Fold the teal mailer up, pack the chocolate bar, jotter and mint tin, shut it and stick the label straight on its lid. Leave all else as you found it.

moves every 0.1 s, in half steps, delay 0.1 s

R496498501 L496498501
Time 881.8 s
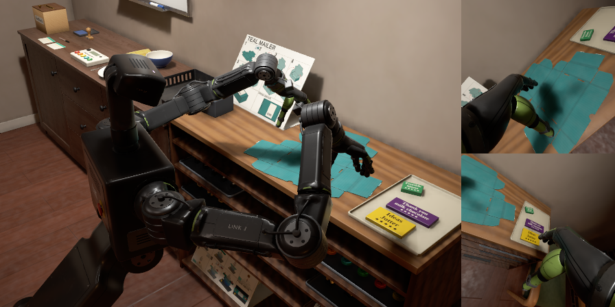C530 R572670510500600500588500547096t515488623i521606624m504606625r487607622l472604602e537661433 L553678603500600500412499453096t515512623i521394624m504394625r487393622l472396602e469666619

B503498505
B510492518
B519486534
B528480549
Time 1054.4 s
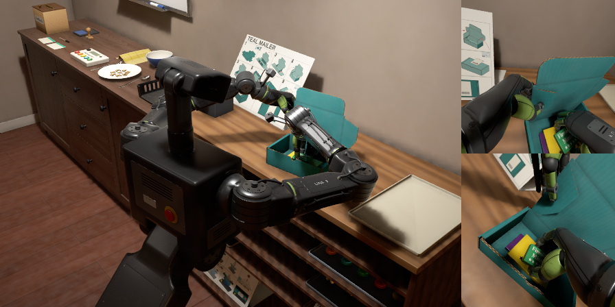C530 R559713605500600501545499589041t516518624i521574625m504574625r488574622l473570609e585680516 L559690632555571456437500422002t515458622i521441624m504441624r488442621l473441609e444682631

hold
Lm500503499
R500498498500500500500
Ll500501500
L500498500i499509497
hold
Rt500519496m500495499
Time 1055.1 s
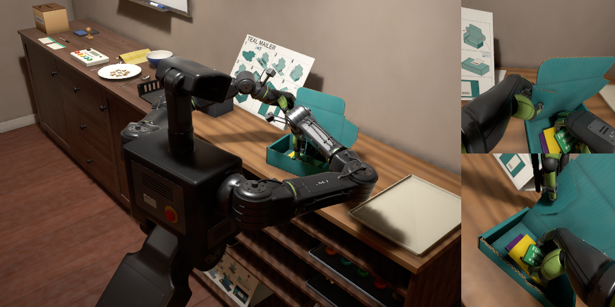C530 R559713605500600501545500589041t516518624i521574626m504574625r488574622l473570609e585680516 L559690632555571456437500422001t515458622i521441624m504441624r488442621l473442609e444682631

Rt500508499i500495499m500498500r500499500
Rt500499500i500501500m500501500r500501500
Rt500497500i500503500m500502500r500503500l500503500
Rt500496500i500504500m500504500r500505500l500505500
Rt500493500i500509500m500508500r500508500l500515500
Rt499493500i500509500
Rt499497500m500506500
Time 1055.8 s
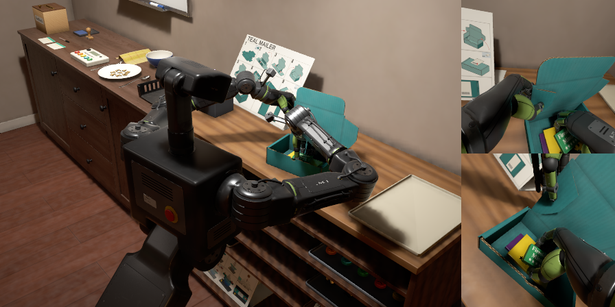C530 R559713605500600501545500589057t516510625i521583626m504582625r488582622l473584610e585680516 L559690632555571456437500422001t515458622i520441624m504441624r488442621l473442609e444682631

Ri500500499 Lt500486494
R497480496t500501500i500498500
R494454493498500500500t500501500
R492434489m500499500 Lm500503499
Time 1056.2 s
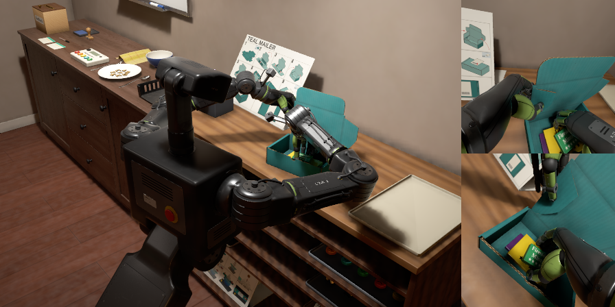C530 R559710604500600500545500589059t515510624i521584625m504584625r488583622l473586609e585678516 L559690632555571456437500422001t515458622i520441624m504441624r488442621l473442609e444682631

R492426489t500502500i500498500m500498500r500498500l500498500
R496416491502504498500t500504500i500496500m500495500r500497500l500496500
R500408492505510497500t500506500i500497500m500499500r500495500l500495500
R504404491507512496500t500501500i500499500m500499500r500499500l500498500e493446506
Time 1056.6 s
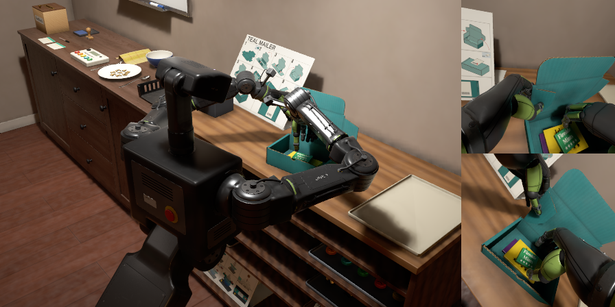C530 R558693603501600501547499588053t515513625i521581626m504581625r488581622l473582609e584669518 L559690632555571456437500422001t515458622i520441624m504441624r488442621l473442609e444682631

R504404491507512496500t500504500i500495500m500495500r500495500l500496500e491442504
R504402491507512494500t500504500r500495500l500496500e487440505
R504404491507512494500t500506500i500493500m500493500r500495500l499494500 Li500510497m501504499
R505402495507512496500i500494500m500495500r500495500 Lt500483492i500511496
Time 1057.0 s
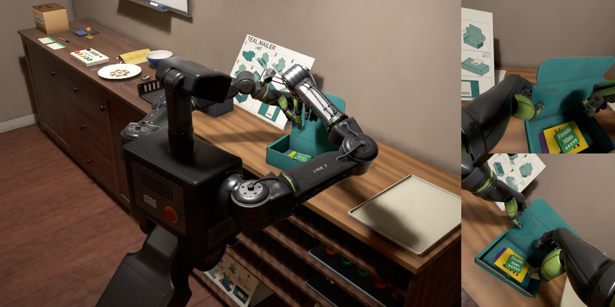C530 R560669601505600507556491583042t515518625i521575626m504576625r488575622l473576609e582656518 L559690632555571456437500422001t515458622i521441624m504441624r488442621l473442609e444682631

R510406500505512497500t500504500i500494500m500495500r500495500l500496500 Lt500487495i500509497
R524424519505510495500t500504500i500494500m500495500r500494500l500495500 Lt500486495
R542452544503506495500t500504500m500495500l500495500 Ll500501500
R554480562502504498500t500505500m500496500 Lt500485494i499510497
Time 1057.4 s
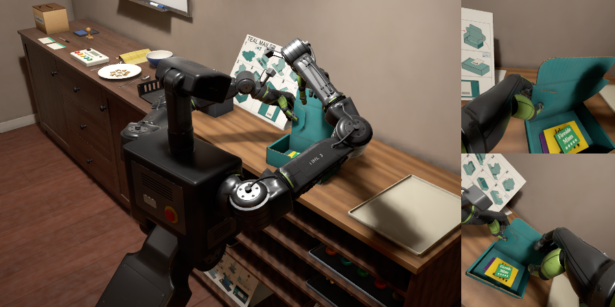C530 R564654605508599510561487578032t515523625i521568626m504570625r488569622l472571609e576647522 L559690632555571456438500422001t515458623i521442625m505441624r488442621l473442609e444682631

R559500567t500503499i500497499m500499499r500499500
R543504548t500501500i500499500m500499500 Lt500483492i499511496m500505498
R518502519t499501500m500499500 Lt501480491i499513495m500506498r500502499
R502500500i500501500 Lt501477489i499515494m500507497r500503499
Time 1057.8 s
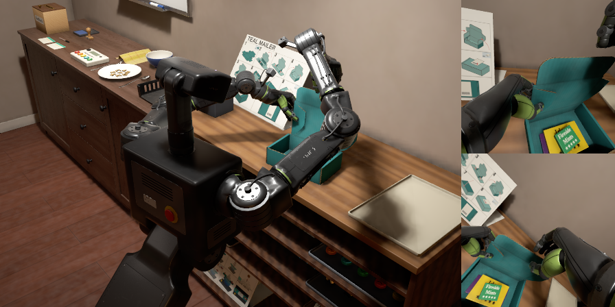C530 R574653617508599510562487578026t515526624i521566625m504567625r488567622l472569609e572646528 L559690632555570456437500422001t515457623i520442625m505442624r488442621l473443609e444682631

hold
R500500498502500500500t500501500 Ll500501500
Li500516494
R502514502
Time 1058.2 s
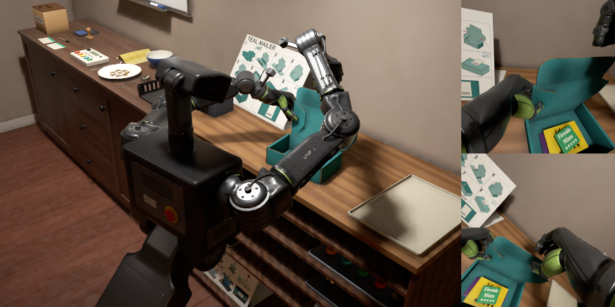C530 R574653617509599511562486577024t515527624i521566625m504566625r488567622l472569609e572647528 L559690632555570456437500422000t515457623i520442625m504442624r488442621l473444609e444682631

R505534503
R509546506e513522495 L500500498
R509546506
R505530503
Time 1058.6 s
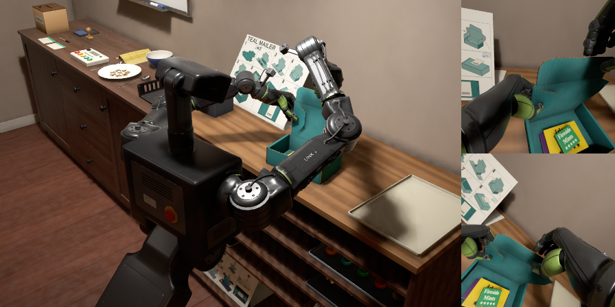C530 R575661618509599511562486577024t515528624i521566625m504566625r488567622l472569609e575652527 L559690632555570456437500422000t515457623i521442625m504442624r488442621l473444609e444682631

R500512500
R500500498500502500500
Rt500502500i500499500m500498500r500497500l500497500
Rt500505500i500496500m500495500r500495500l500494500
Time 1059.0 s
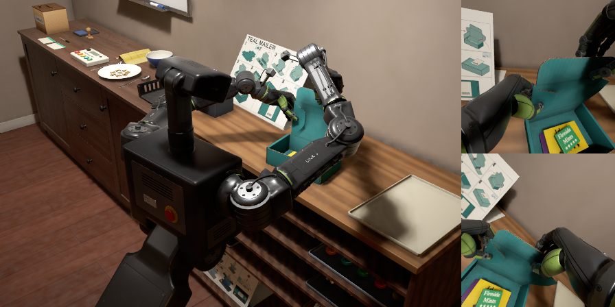C530 R576664619509599511562486577024t515528624i521566625m504566625r488567622l472569609e575652527 L559690632555570456437500422000t515457623i521442625m504442624r488442621l473444609e444682631

Rr500495500
Rt500504500i500496500m500495500r500494500l500494500
Rt500504500i500496500m500495500r500494500l500494500
Rt500504500i500496500m500495500r500494500l500494500
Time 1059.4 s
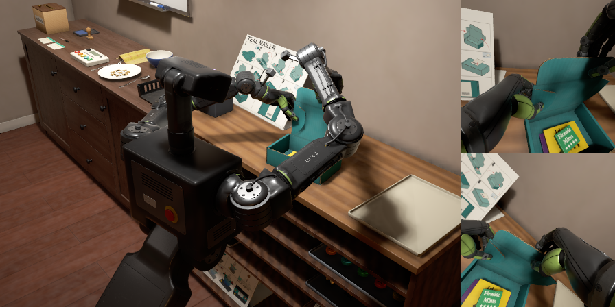C530 R576664619509599511562486577013t515533624i521562625m504560625r488560622l472562609e575652527 L559690632555570456437500422000t515457623i521442625m504442624r488442621l473444609e444682631

Rt500504500i500496500m500495500r500494500l500494500
Rt500505500i500495500m500495500r500494500l500499500
Rt500505500i500495500m500495500r500498499
Rt500505500i500495500m500496500r500500499
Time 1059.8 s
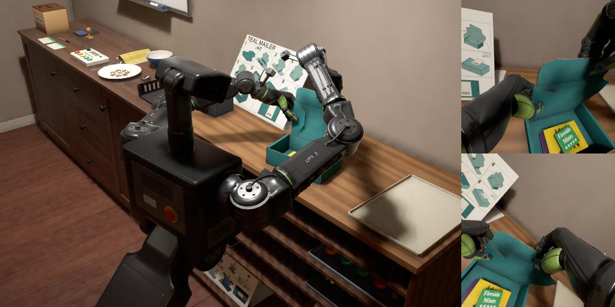C530 R576664619509599511562486577002t515538625i521555625m504554626r487554622l472557610e575652527 L559690632555570456437500422000t515458623i521442625m504442624r488442621l473444609e444682631

Rt500502499i500496500m500499499r500498499l500499500
Rt501510496i500496498m500497498r500498499
Rt502517493i499493496m500495497r501497499
Rt502522491i499491496m501493497r501496499l501498499
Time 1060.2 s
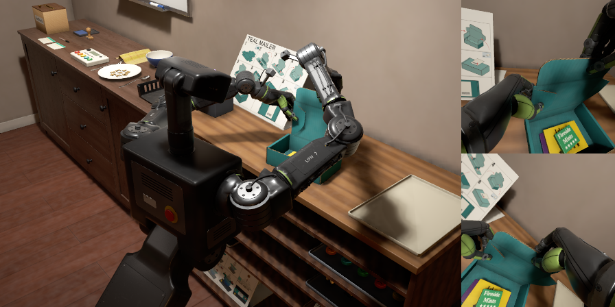C530 R576664619509599511562486577000t515539624i521553625m504554626r487554622l472557610e575652527 L559690632555570456437500422000t515458623i521442625m504442624r488442621l473444609e444682631

Ri499491496 Lt502476488i500515494m500507497r500502500
Rr500496498
Rr500496498l500499500
hold
hold
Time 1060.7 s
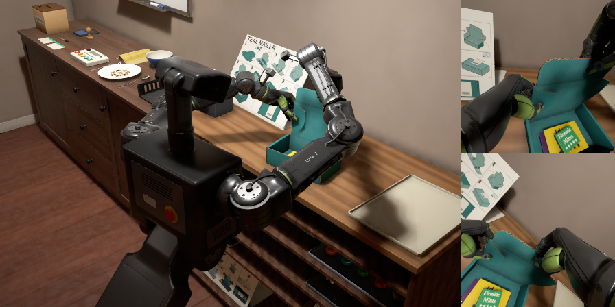C530 R576664619509599510562486577000t515540624i521553625m505553626r487554622l472556609e575653527 L559690632555571456437500422000t515458623i522443625m504442624r488442622l473444609e444682631

R496496493512500489500 L500504498
R491494486525500481500 L500508498
R486496481530500477500 L500510498
R486498481530502477500 L500514498
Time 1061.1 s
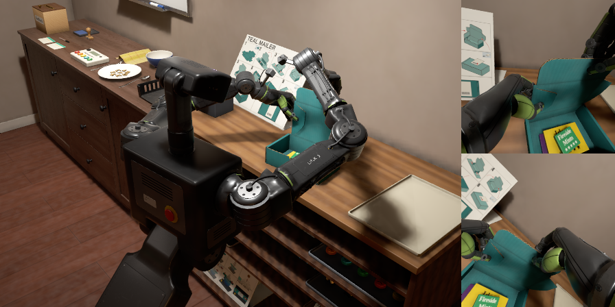C530 R575664617518596522560472575000t515540624i521554625m505553626r487553622l472556609e580656521 L559690632556570456437500422000t515458623i523443625m504442624r487442622l473444609e444682631

R483500479528500478500 Lt501476488i498514494r500504499
R481504477528500478500
R483508477528500478500
R483514479528500478500t502519492i499488495m500493496l500498499e515522476
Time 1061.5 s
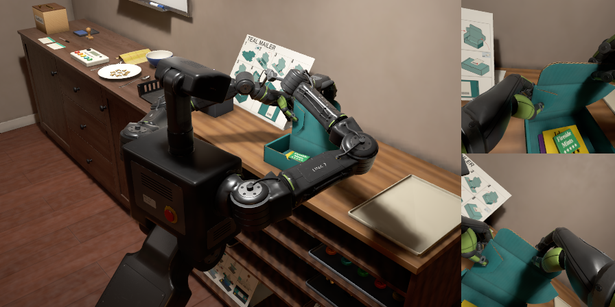C530 R571665613536582545551443564000t516541624i521555625m505553626r487553621l472556609e585662515 L559690632556570456437501422001t515459623i522444624m504442624r487441622l473444609e443683631

R486518481526502478500 Li498511495r501506498
R488524482526502478500
R490528484525500481500
R493534485521500483500t501513495i499490496m500494497r501498499l500499500
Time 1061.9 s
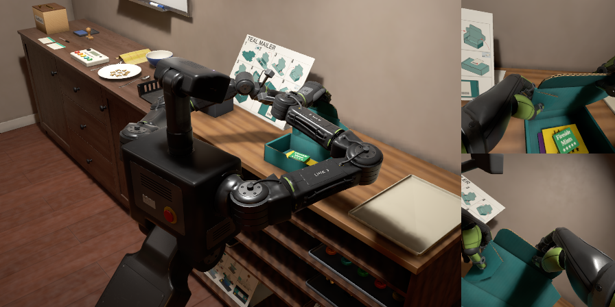C530 R568667610548563561539423550000t516542623i521555625m504554625r487553622l472556609e587667512 L558690631556570456437501422001t514459623i522445624m504442624r487441622l473444609e444683631

R495544485516502487500t500504499i500497499m500498499r500499500
R495554487512502491500t500498500i500501500m500501500r500501500l500502500e504534497
R500556492507502494500t500496501i500503500m500502500r500503500l500504500
R503550495503502495500t500499500i500499499m500499499r500500499l500502500
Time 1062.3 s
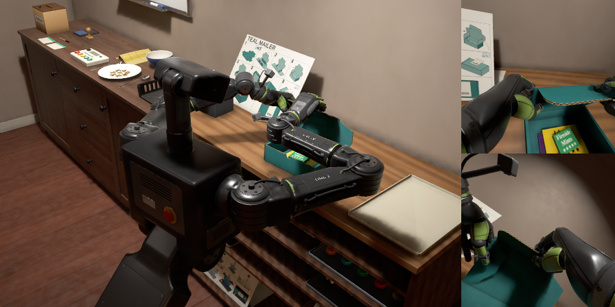C530 R566673607553552567532414540002t516541624i521558626m504557626r487556622l473557609e588674510 L559690632556570456437501422001t514459623i522444624m504442624r487441622l473444609e444683631

R506542499502502498500t500498500i500500499m500499499r500501499l500503500
R508538500t500494499i500503499m500502498r500504500l500507500
R509534502t500487499i499511499m500507497r500510499l499513500
R507526503t499486499i499512499m500507498r500509499l500509500
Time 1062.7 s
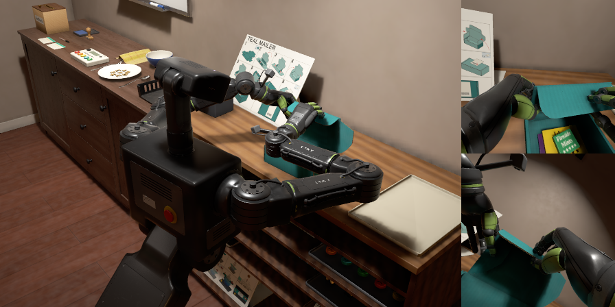C530 R566679607554548569530412538020t516532624i521564625m504568626r487564622l472566609e588678510 L559690632556570456437501422000t515458623i522443624m504442625r487441622l473444609e444683631

R506516501t499491500m500503498r501508499l500506500
Rt500498500i500501500r501506499
Rt500502501i500497501m500496499r501504499l500501500
Rm500494499r500500501
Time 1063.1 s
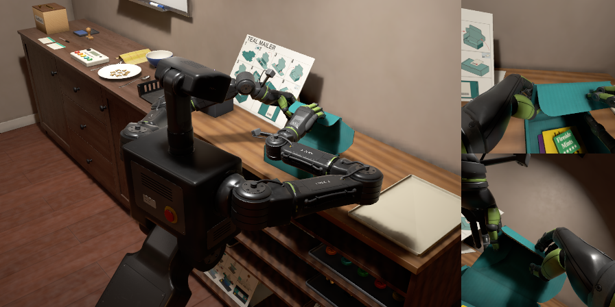C530 R566680607554549569530413538035t515524624i521572625m504575625r488573621l473571609e588679510 L559690632556570456437501422000t515457623i522443625m504442625r487441622l473444609e444683631

Ri501496501m499493499r500497501
Ri501496500m499493499
R504506499t500495500i500501500m499498499r500502500l500505500
R501484484490500510500t500494500i500504499m500500499r500505500l500506500
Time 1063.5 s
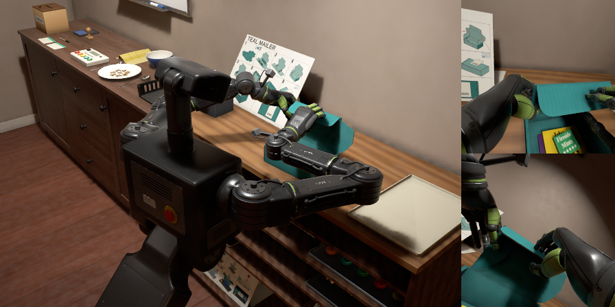C530 R566680607554549569531413538033t515524625i521570626m504573625r488571622l473573609e588679510 L559690632556570456437501422000t515458623i522443625m504442625r487441622l473444609e444683631

R499454464482498520500t500496500i500503499m500499499r500503500l500503500e513456475 Lt501480491i499511496
R510454449479492525500t500496500i500505499m500502500r500504500l500504500e519452445 L496508499t500491497i499505499m500503499r500502499e502504500
R525474442481488528500m500503500e524470417 L494504501t500501500i500499500m500499500r500499500l500499500e498500500
R535488442484488532500t500496500i500504500m500505500r500503500l500504500 L489506504t500502500i500497500m500497500r500497500l500497500
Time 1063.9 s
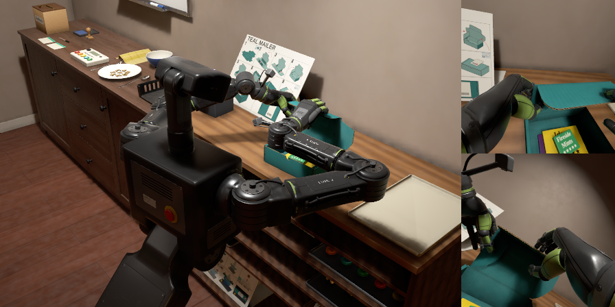C530 R567674598543564564541423550042t515519625i521576625m504575625r488576622l473578609e592671498 L559690632556570456437501422002t515459623i522442625m504441625r487440622l473444609e444683631

R540492447486488531500m501504500r500502500 L482508510t499499500i500500499m500500499r500501500l500499500
R544502454490490533500 L472500514t499500500i500499500m500499500r500499500l500498500
R549508459493494536500 L463492520t500507499i500494500m500494500r500493500l500491500
R552514465495496536500m500499501 L452488526t500517500i500485500m500487500r500488499l500486500
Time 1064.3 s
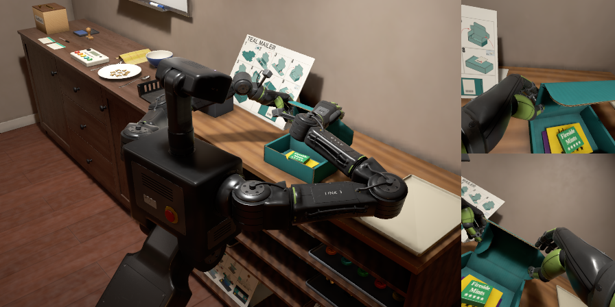C530 R576674587520578560553440560049t515516625i522579625m504579625r488578622l473581609e594671479 L554691635555571456438500422007t515461624i522440625m504439625r487439622l473441609e438683631

R555518468497496535500e494508432 L446488528t500508501i499495501m500498501r500498499l500494500
R555520470498498537500e493506436 L449492502509504506500t500507501i499497500m500498500r500497500l500494500
R555520472498500537500e491506449 L457496468520508516500t500501500i499502500m500502500r500501500l499499500e480490500
R559520490499500533500e494506473 L463498449525510521500t500501500i500501500e482478502
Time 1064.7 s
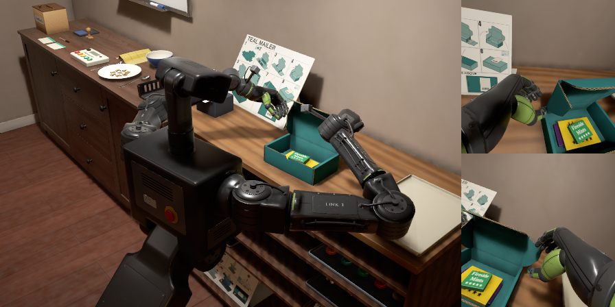C530 R588679580493581558568462563048t515516625i521579625m504579626r488578622l473581609e593673465 L542690636550577460435502424027t515474624i521432625m504432625r487431622l473429609e430682631

R566520511500502531500 L464502444527512521500t500498500i500503500m500503500r500503500l500503500e488468502
R566518523498504529500 L466502446527512521500t501496500i500501500m500501500
R565520527498504529500 L469502447525510521500t500499500i500502500m500502500r500503500
R565520525498504529500 L480502445525510521500t500496500i500503500l500502500
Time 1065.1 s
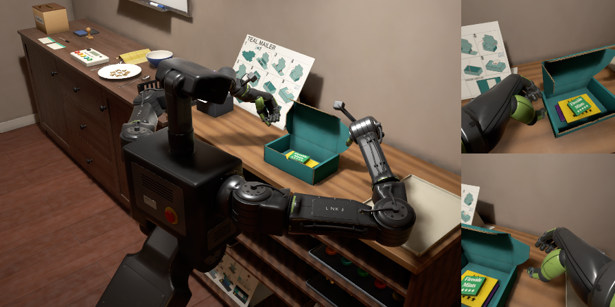C530 R603683584475578557576480562048t515516625i521579625m504578626r488578622l473581609e593675468 L534691625534590473429506430022t515471624i521433625m504434625r487434622l473432609e429676632

R565520525498506529500 L498504439527508521500t500499500i500502500m500502500r500502500
R562520534499506527500 L526508437527504521500t500496499i500502499
R555518546499504525500e504500567 L552512436525502523500t500500501i500501500m500502500l500501500
R533514562499502516500 L569516439523500522500t500497500i500502500m500501500
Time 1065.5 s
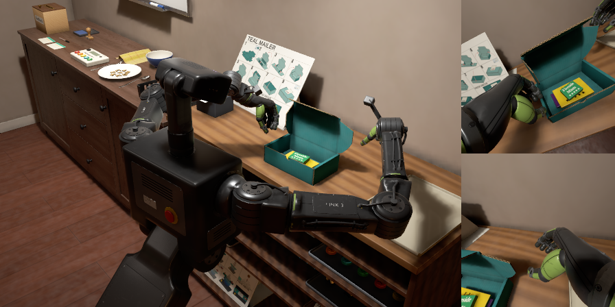C530 R614687591461573557580496560048t515516625i521579625m504578626r488578622l473581609e594676479 L537693613520597489425508434017t515469624i521436625m504436625r487436622l473434609e445670631

R507504574499502506500 L578520443523498520500t501492498i500505499m500502499e626466466
R493500555 L579528459517498515500t500501500i500500501m500500501
L577540478510500508500i500498501m500500501
R496498501 L560552496
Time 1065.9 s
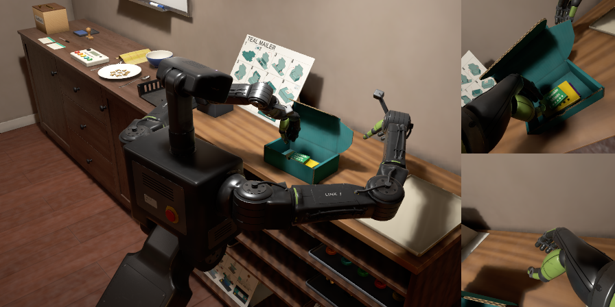C530 R617689604457571557580501559048t515516625i521579625m504578626r488578622l473581609e593675491 L555699603506600503425506434013t515466624i521438625m504437625r487436622l473434609e469666623

L540554508
L519550510
L503540505
L496522501
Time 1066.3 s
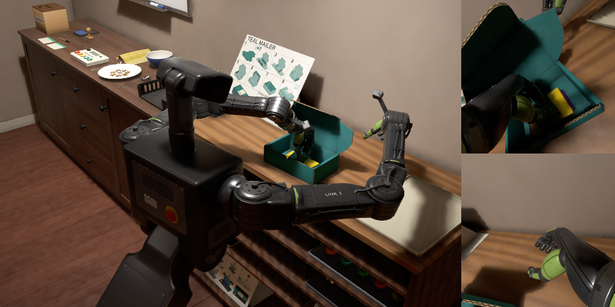C530 R617689604458571557581500559048t515516625i521579625m504579626r488578622l473581609e593675491 L563710604506600504425507435017t515469624i521437626m504437626r487436622l473434609e472672621

L496522501
Lt500503501
hold
Lt501503501
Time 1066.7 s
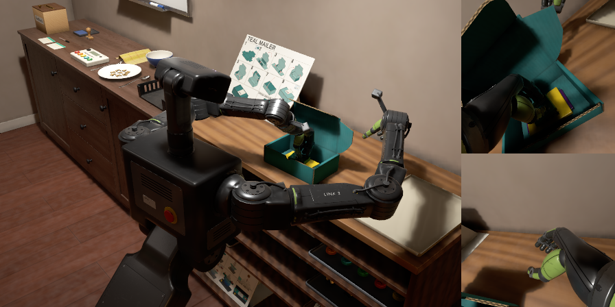C530 R617689603458571557581500559048t515516625i521579625m504578626r488578622l473581609e593675491 L563710604506600504424507435016t514468624i521437626m504437626r487436622l473434609e473672621

Lt501503502
Lt502503502
R499498504 Lt502504502
Lt502504501
hold
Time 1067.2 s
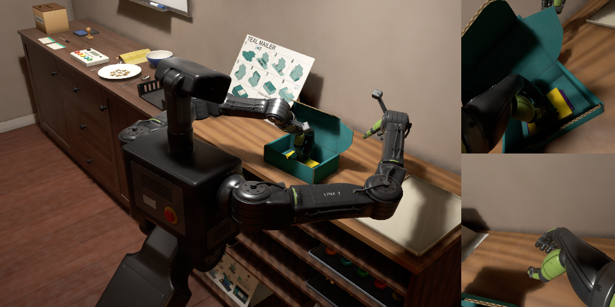C530 R617689604458571557581500559048t515516625i521579625m504578626r488578622l473581609e593675491 L563709604506600504424507435017t514468624i521437626m504437626r487436622l473434609e473672621

Lt502504501
Lt502504501
R489498498500502500500 Lt502505501
R469496490500508500500 Lt503505501
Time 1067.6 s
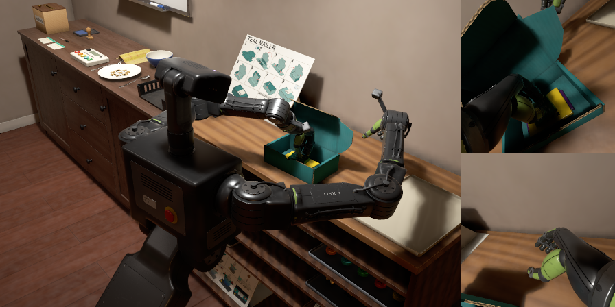C530 R615689603459571557582500558048t515516625i521579625m504579626r488578622l473581609e593675491 L563710604506600504424507435018t514469624i521437626m504437626r487436622l473434609e473672621

R450494484500514500500
R443494481502514500500 L494522501
R448496478502512500500 Lt503504502
R463500471
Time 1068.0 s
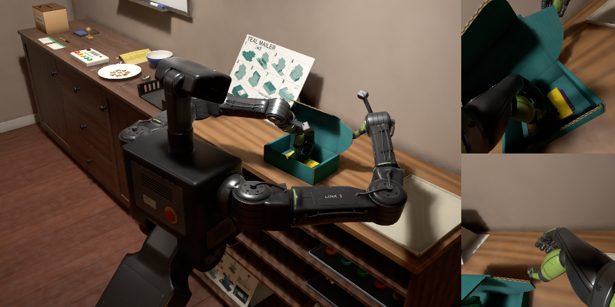C530 R605688599465570562587499550048t515516625i521579625m504578626r488578622l473581609e594674483 L563710604506600504425507435017t515469624i521437626m504437626r487436622l473434609e473672621

R473500469 Lt502505502
R472500471t500499500
R467502478498498500500
R465502489498492500500
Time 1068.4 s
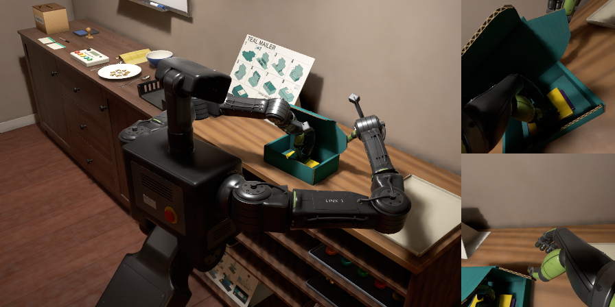C530 R599689593465571562587500549046t515517625i521579625m504578626r488578622l473581609e594675476 L563709604506600504424507435017t515469624i521437626m504437626r487436622l473434609e473672621

R463500500500484500500t500497500 Lt502506501
R463500508500476500500t500496500
R462500516500470500500t501497500i500498500m500498500r500499500l500499500
R462498522500468500500t502496500
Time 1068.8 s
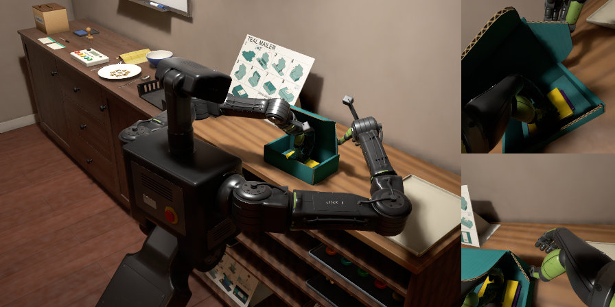C530 R591689594454571554575500566043t513519624i521578625m504577626r488578622l473580609e594676477 L563710604506600504425507435018t515470624i521437626m504437626r487436622l473434609e473672621

R463498528500470500500t502499500i499500500m500499499r500496500l500496500
R467498529500478500500t503505500i500497500m500498500
R473498528500486500500t503513498i500493499m500497499r500495500l500495500
R481496528t504523495i500488498m500494499 Lt502506502
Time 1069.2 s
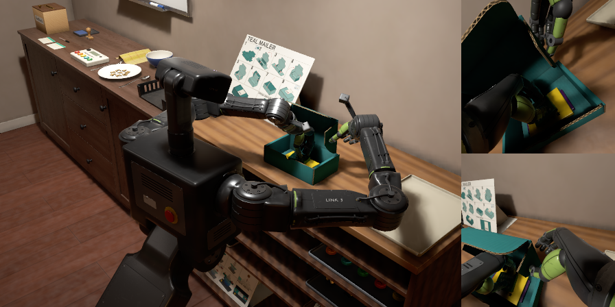C530 R584689599446571546565500576031t514527623i521572625m504574625r488573622l473575609e594677484 L563710604506600504425507435018t515469624i521437626m504437626r487436622l473434609e472672621

R489498527t503521494i499489498m500493498r500496500l500496500
R496498521500508500500t502510498i500495500m500496500e499486516
R499496516500512500500t502507499i500493499m500495500r500495500l500495500e500484508
R502496510500512500500t501507499i500492499m500495500r500495500l500495500e499494506
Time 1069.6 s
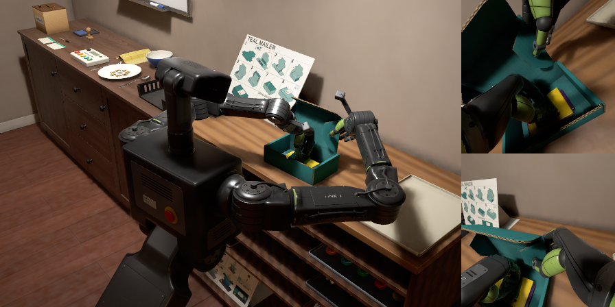C530 R584689603449571549569500572013t515538621i521565624m505567624r488568622l473570609e594675487 L563709604506600504425507435017t515469624i521437626m504437626r487436622l473434609e473672621

R501496506500510500500t502510497i500492498m500494499r500495500l500495500
R503496504t502511496i500492498m500495499r500496500l500495500
Rt502509497i500494499r500496500l500496500
Rt500499501i500499500m500500501l500497500
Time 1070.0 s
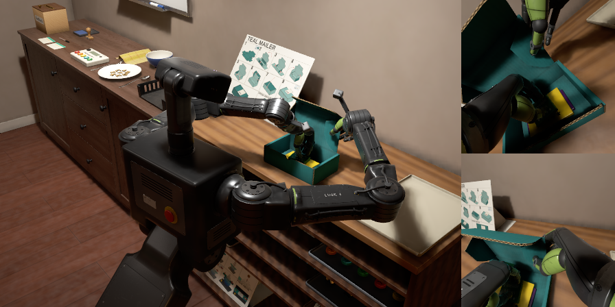C530 R584689604450571550571500570004t515542620i521561624m505562623r488563622l473565609e594675488 L563709604506600504425507435018t516469624i521437626m504437626r487436622l473434609e472672621

Ri500499500r500498500l500498500
Rt500499501 Lt501507502
Rt501504499i500497500m500498500r500498500l500498500
R495500497t501506499
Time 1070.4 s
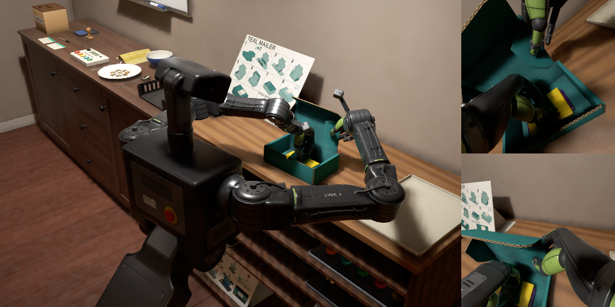C530 R585688604450571550571500570007t515540622i521561624m505562624r488561622l473562609e594674488 L563709604506600504425507435017t515469625i521437626m504437626r487436622l473434609e473672621

R492500493t501506498r500498500l500498500
R493500495t501507498i500495499m500498500r500498500
Rt501510496i500493498m500497499r500497499
Rt501513495i500492497m500496498r500496499
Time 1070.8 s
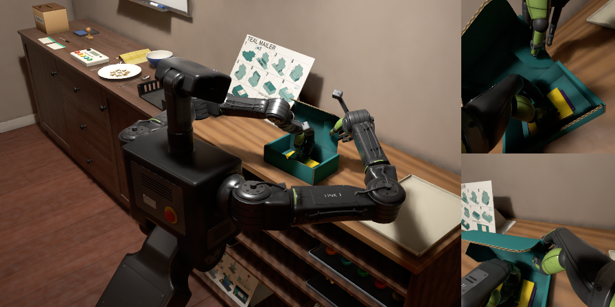C530 R584688603451571550571500570003t515542622i521559624m505560624r488559622l473561609e594675487 L563709604506600504425507435018t515469625i521437626m504437626r487436622l473434609e473672621

Rm500497499 Lt501508501
Rt501510496i499494498m500497499l500498500
R500494498t500504499i500498500m500499500r500499500l500499500
R501490496t500499500i500501500m500501500r500501500l500501500
R506492491t500497500i500503500m500503500r500503500l500504500
